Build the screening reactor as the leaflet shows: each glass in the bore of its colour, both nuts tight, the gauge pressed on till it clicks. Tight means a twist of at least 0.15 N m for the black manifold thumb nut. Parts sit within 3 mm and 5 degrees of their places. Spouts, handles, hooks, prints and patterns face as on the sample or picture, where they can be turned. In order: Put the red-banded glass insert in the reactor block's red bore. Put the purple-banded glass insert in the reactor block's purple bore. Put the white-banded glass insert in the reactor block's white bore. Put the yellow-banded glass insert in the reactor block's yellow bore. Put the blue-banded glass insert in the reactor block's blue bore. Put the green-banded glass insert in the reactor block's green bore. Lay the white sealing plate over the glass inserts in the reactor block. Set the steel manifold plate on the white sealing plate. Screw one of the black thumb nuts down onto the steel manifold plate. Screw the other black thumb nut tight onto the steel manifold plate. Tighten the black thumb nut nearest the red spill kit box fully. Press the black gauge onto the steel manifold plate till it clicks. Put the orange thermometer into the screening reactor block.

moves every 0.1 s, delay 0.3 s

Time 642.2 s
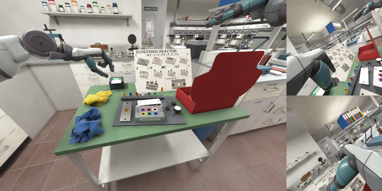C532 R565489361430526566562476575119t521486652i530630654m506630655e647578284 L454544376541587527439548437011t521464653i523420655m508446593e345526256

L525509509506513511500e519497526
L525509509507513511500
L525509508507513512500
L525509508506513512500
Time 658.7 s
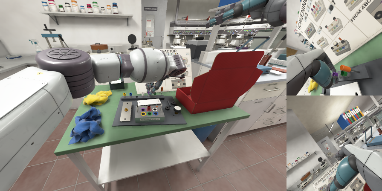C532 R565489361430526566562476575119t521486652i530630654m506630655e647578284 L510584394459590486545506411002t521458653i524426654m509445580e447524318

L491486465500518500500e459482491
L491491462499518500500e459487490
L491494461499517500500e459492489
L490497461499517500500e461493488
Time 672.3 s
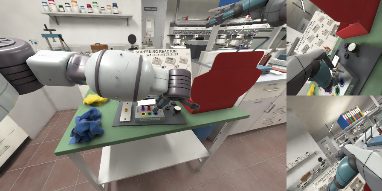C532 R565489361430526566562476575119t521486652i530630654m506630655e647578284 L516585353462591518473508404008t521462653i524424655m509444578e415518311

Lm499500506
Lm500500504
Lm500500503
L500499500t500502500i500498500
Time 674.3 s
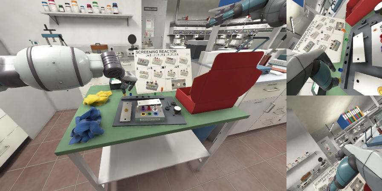C532 R565489361430526566562476575119t521486652i530630654m506630655e648578284 L470579390471590532435506425011t521465653i523419655m509446593e374522290

hold
hold
hold
hold
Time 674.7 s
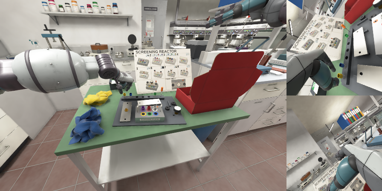C532 R565489361430526566562476575119t521486652i530630654m506630655e647578284 L467582393473590533432506427011t521465653i523419655m509446593e371525288

hold
L500506499
L500512499
L500515500
L500513500499500500500
L500507499
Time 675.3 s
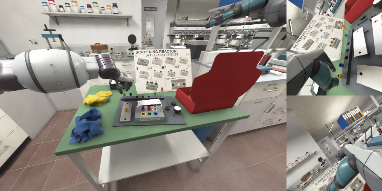C532 R565489361430526566562476575119t521486652i530630654m506630655e647578284 L467582393473590533432506427011t521465653i523419655m509446593e371525288

hold
Lt500499500i500503500
Lt500495500i500506500
Li500506500
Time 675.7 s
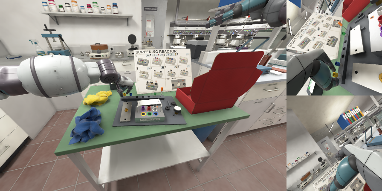C532 R565489361430526566562476575119t521486652i530630654m506630655e647578284 L467588392473591532432505427011t521465653i523419655m509446593e371528288

Lt500496500i501506500
Lt500496500i501506500
Lt500498500i500504499
Lt501494498i501507497m500500497
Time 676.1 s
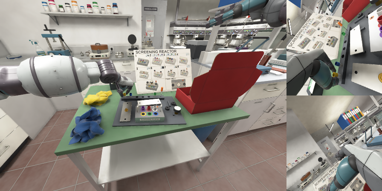C532 R565489361430526566562476575119t521486652i530630654m506630655e647578284 L467588392473591532432505427005t521461653i524424655m509446593e371528289

Lt501489497i502511496m500501496
Lt501488496i502511496m500500496
Lt501488497i502511497m500500496
Lm500500496
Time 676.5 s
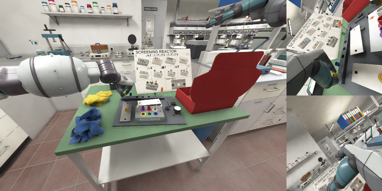C532 R565489361430526566562476575119t521486652i530630654m506630655e647578284 L467587392473591532432505427004t521461653i524427655m509446592e371528289

Lm500500496
Lt502489497i502512496m500500496
L500499500
L500490500i501512496m500500496e499492498
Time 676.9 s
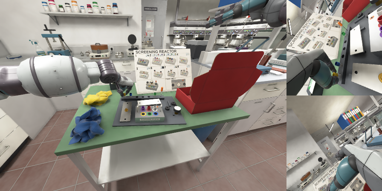C532 R565489361430526566562476575119t521486652i530630654m506630655e647578284 L467587392473591532432505427002t521459653i524427655m509446587e371528289

L500480499500501500500e499487497
L503469495500505500500e498483495
L506463490500509500500m500498498e495483493
L512460481500512500500e494482490
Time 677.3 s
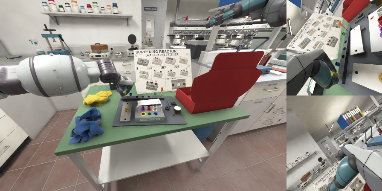C532 R565489361430526566562476575119t521486652i530630654m506630655e647578284 L467586392473591533432506427002t521459653i525427655m509446582e371527288

L518465471500513500500e494484490
L524471464500514500500e495486491
L527479460499514500500e494492492
L528486458499514499500e496494494
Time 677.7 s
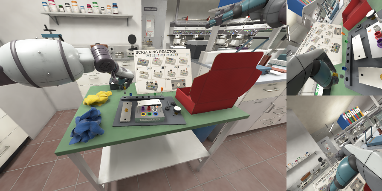C532 R565489361430526566562476575119t521486652i530630654m506630655e647578284 L470571388477590536423506436003t521459653i524428655m509444579e369520285

L528492456499514499500e497495495
L528497456499514500500e497499497
L529504456499514500500e500501500
L528512457499513500500e500503501
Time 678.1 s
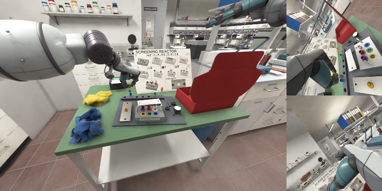C532 R565489361430526566562476575119t521486652i530630654m506630655e647578284 L481561371485590540412506454003t521459653i524428655m509444579e367515282

L525518461499513500500e500509503
L518525473499511499500e500514504
L510529486499508499500
L503529494
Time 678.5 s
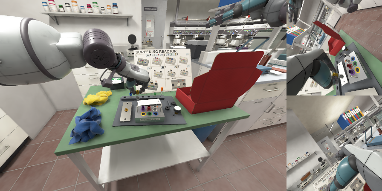C532 R565489361430526566562476575119t521486652i530630654m506630655e647578284 L493561352493590543404506472003t521459653i524428655m509444579e366514281

L501523498
L500513500
L500504500
hold
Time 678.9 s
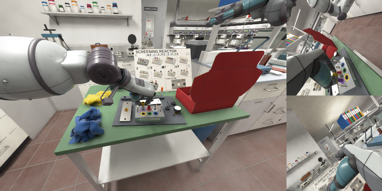C532 R565489361430526566562476575119t521486652i530630654m506630655e648577284 L499572344499591542401506484003t521459653i524428655m509444579e366521282

hold
hold
Lt503488497i502511497
hold
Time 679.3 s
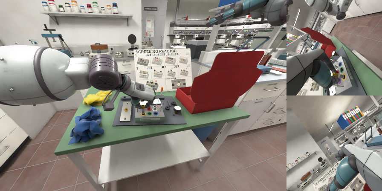C532 R565489361430526566562476575119t521486652i530630654m506630655e647577284 L499576344499591542401506484003t521459653i524428655m509444579e366523283

hold
L500501501500500501500
L501503502499500502500
L502503502
hold
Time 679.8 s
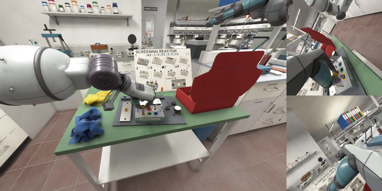C532 R565489361430526566562476575119t521486652i530630654m506630655e647577284 L499576344499591542401506484003t522459653i524427655m509444579e366523283

L500502500
L500504499
L500505500
L500506500
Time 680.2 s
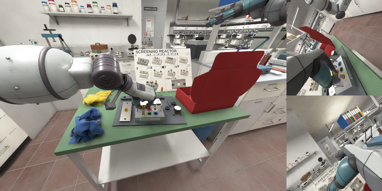C532 R565489361430526566562476575119t521486652i530630654m506630655e647577284 L499577344497591541401504484003t522459653i524427655m509444579e367522284

L500506500
L500506500
L500505500
L500505500e500500500
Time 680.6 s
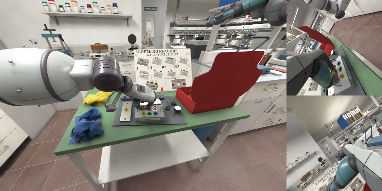C532 R565489361430526566562476575119t521486652i530630654m506630655e648577284 L499578344497591541401504484003t522459653i524427655m509444579e367524284

L500506500e500500500
L500506500
L500506500
L500505500
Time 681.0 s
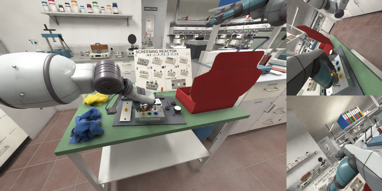C532 R565489361430526566562476575119t521486652i530630654m506630655e647578284 L499582344497591541401504484003t522459653i524427655m509444579e367525284

L500505500t502491498i501509497
L500503500t500497499i500503499
Lt500501500i500499500
hold
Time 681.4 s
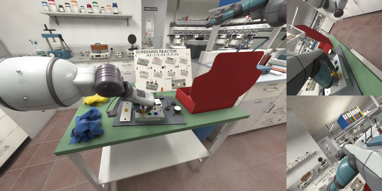C532 R565489361430526566562476575119t521486652i530630654m506630655e647578284 L499584344497591541401504484003t522459653i524427655m509444579e367526284

Li500499500
Lt500501500i500499500
Lt501503500i500497500
Lt501505500i500496500
Lt500503500m500500502
Lt499500500i499498500m500502508
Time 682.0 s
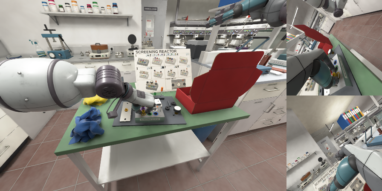C532 R565489361430526566562476575119t521486652i530630654m506630655e647578284 L499585344497591541401504484006t521461653i524425656m509444579e367527285

Lt499498500i499499499m500502509
Lm500501509
Lt500499500m500500506
Lm500500503
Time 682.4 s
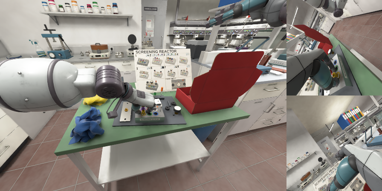C532 R565489361430526566562476575119t521486652i530630654m506630655e647578284 L499585344497591541401504484011t522465653i524421656m509445582e367527285

Li500501500m499500503
L500499500
L500491500
L500482500
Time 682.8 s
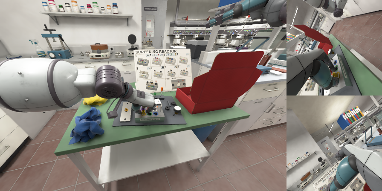C532 R565489361430526566562476575119t521486652i530630654m506630655e647578284 L499585344497591541401504484009t521463653i523420655m509446591e367527285

L500477500
L500476500t500502500i500498500e501485499
L500476501e501483497
L498477505500501500500
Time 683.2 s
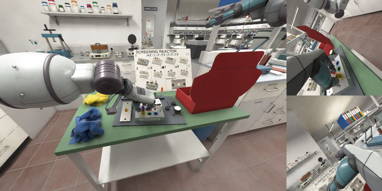C532 R565489361430526566562476575119t521486652i530630654m506630655e647578284 L499580344497591541401504484009t521463653i523421655m508446593e367525284

L491485518500503500500
L484493532500505500500
L480499541500507500500e499511502
L479501545500508500500e500515504
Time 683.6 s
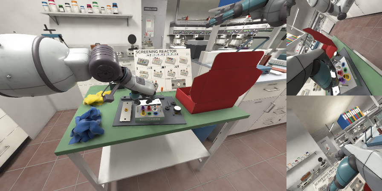C532 R565489361430526566562476575119t521486652i530630654m506630655e647578284 L499571345497591541401504484011t521465653i523420655m508446593e367519283

L479503546501507500500e502518506
L478506546501507500500e506519509
L478507545501507500500e508518510
L478512544501507500500e510521512
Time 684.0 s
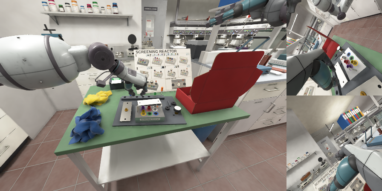C532 R565489361430526566562476575119t521486652i530630654m506630655e648577284 L490569364502591541400505496012t521465653i523420655m508446593e367523284

L480517541500507500500e511522512
L482520536500506500500e512521512
L488520525501505500500e508518507
L494519513501504500500e506514506
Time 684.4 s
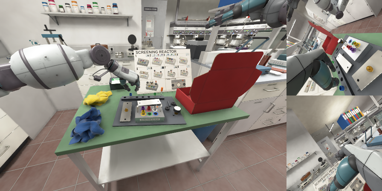C532 R565489361430526566562476575119t521486652i530630654m506630655e647578284 L481574384508591541400505507012t521465653i523420655m508446593e370533289

L498510505
hold
hold
L500500499
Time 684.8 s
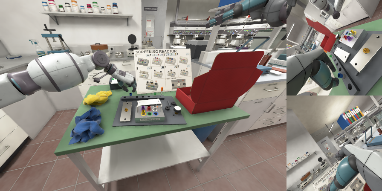C532 R565489361430526566562476575119t521486652i530630654m506630655e648577284 L477581393512591540401506515012t521465653i523420655m508446593e374541292

hold
hold
hold
L500506500
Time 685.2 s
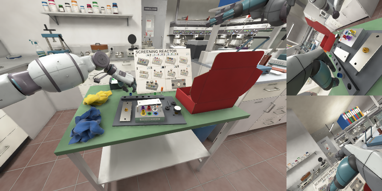C532 R565489361430526566562476575119t521486652i530630654m506630655e647577284 L477581393511591541401506514012t521465653i523420655m508446593e374541292

L500511499
L500514499
L500512500
L500507500
hold
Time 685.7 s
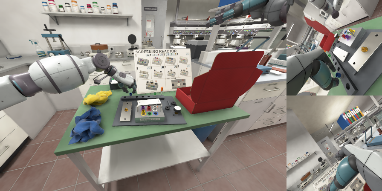C532 R565489361430526566562476575119t521486652i530630654m506630655e647578284 L477584393511591541401506514012t521465653i523420655m508446593e374542292

hold
Lt500496500i500502500
Lt500494500i500504500
hold
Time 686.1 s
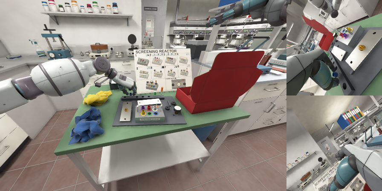C532 R565489361430526566562476575119t521486652i530630654m506630655e648577284 L477587392511591541401506514012t521465653i523420655m508446593e374544292

Lt500495500i500504500
Lt500495500i500504500
Lt500499500i500501500
Lt501496498i501504498m500500499
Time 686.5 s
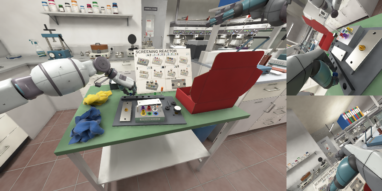C532 R565489361430526566562476575119t521486652i530630654m506630655e648577284 L477587392511591541401506514005t521460653i524423655m508446593e374544292

Lt501492497i501509497m501501496
Lt501489497i502511497
Lm500500496
Lt501489497m500500496
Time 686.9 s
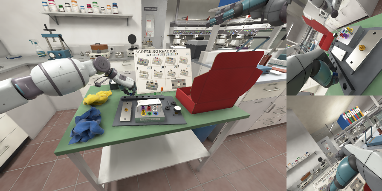C532 R565489361430526566562476575119t521486652i530630654m506630655e647578284 L477587392511591541401506514003t521458653i524424655m508446593e374544292

Lm500500496
Lm500500496
hold
Lm500500496
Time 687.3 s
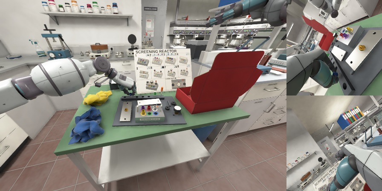C532 R565489361430526566562476575119t521486652i530630654m506630655e647578284 L477587392511591541401506514001t522457653i524425655m509446588e374544292

L501495500
L501486499m500499497e500491500
L504477495e499486499
L510473487e498484498
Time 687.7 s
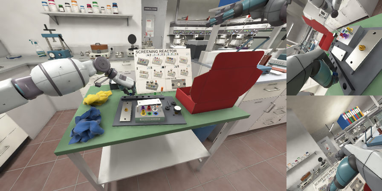C532 R565489361430526566562476575119t521486652i530630654m506630655e648578284 L477587392511591541401506514001t522457653i524425655m509446582e374544292

L518474477m500499498e496484496
L525479468e495485495
L530486463e496487496
L532491460e498486497
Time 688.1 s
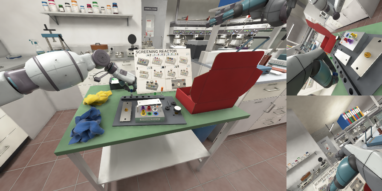C532 R565489361430526566562476575119t521486652i530630654m506630655e648578284 L479579390511591541401506514001t522457653i524425655m509445580e374539292

L533493460500501499500e499487498
L533494460e501486499
L533499459
L533499460
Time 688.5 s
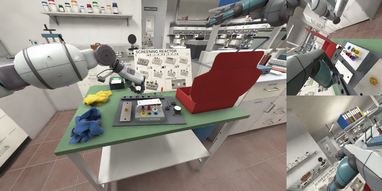C532 R565489361430526566562476575119t521486652i530630654m506630655e647578284 L493571372511590541401505514002t522457653i524425655m509444578e372533290

L532503461e507488504
L530505464
L522509472
L511516485
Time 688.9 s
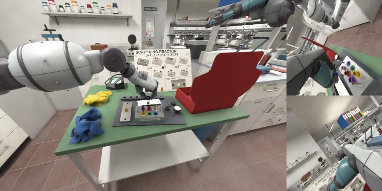C532 R565489361430526566562476575119t521486652i530630654m506630655e647578284 L507571355511590541401506514002t522457653i524425655m509444578e374528291

L503515495
hold
L500501500
hold
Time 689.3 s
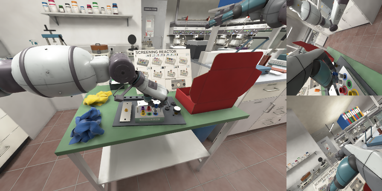C532 R565489361430526566562476575119t521486652i530630654m506630655e647578284 L515575345511590541401506514002t522457653i524425655m509444578e376526293

hold
L500500501
hold
hold
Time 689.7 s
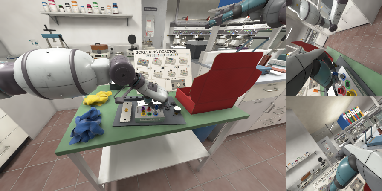C532 R565489361430526566562476575119t521486652i530630654m506630655e647578284 L515577344512590541401506515002t522457653i524425655m509444578e376527293

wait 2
L499501502500500499500
L499502503500500498500
L499502502499500498500
hold
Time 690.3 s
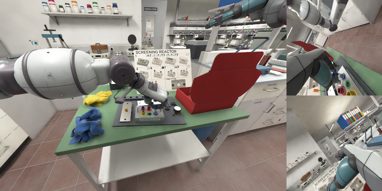C532 R565489361430526566562476575119t521486652i530630654m506630655e647578284 L515577345512590541401506515002t522457653i524425655m509444578e376527293

L500502500
L500505500e500499500
L500506500
L500505500
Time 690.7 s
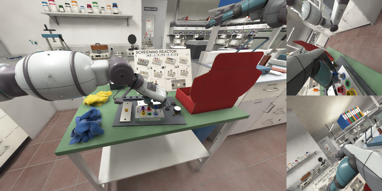C532 R565489361430526566562476575119t521486652i530630654m506630655e647578284 L515578345514590540401509515002t522457653i524425655m509444578e376529293

L500506500
L500506500
L500506500
L500506500
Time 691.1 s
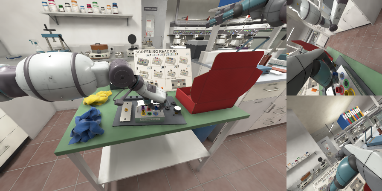C532 R565489361430526566562476575119t521486652i530630654m506630655e647578284 L515579345514590540401508515002t522457653i524425655m509444578e376528292

L500506500
L500505500
L500506500
L500506500
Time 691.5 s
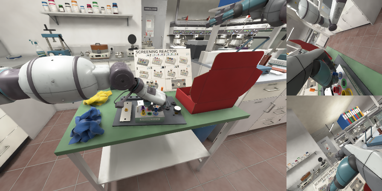C532 R565489361430526566562476575119t521486652i530630654m506630655e647578284 L515582345514591540401509515002t522457653i524425655m509444578e376530293

L500504500t501495499i500505499
L500502500t500501500i500501500
Li500499500
Lt500501500
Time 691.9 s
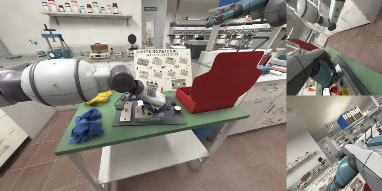C532 R565489361430526566562476575119t521486652i530630654m506630655e647578284 L515585345514591540401508515002t522457653i524425655m509444578e376532293

Li500499500
Lt500501500i500499500
Lt500502500i500498500
Lt500502500
